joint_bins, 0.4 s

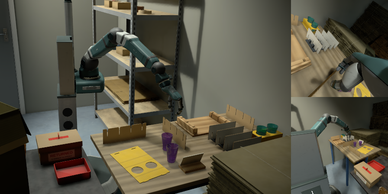R joints 59 46 71 26 5, 446 -607 167, 5 3 -100, 45 -89 0, 32, tips 15 23 124, 21 70 126, 4 70 125. Torso joints 612. Base. Camera -93 -1954 760, 25 91 -34, 97 -25 4

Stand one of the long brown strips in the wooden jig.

126 124 136 124 100 86 128 128 128 128 128 128 128 128 128 128 128 128 128
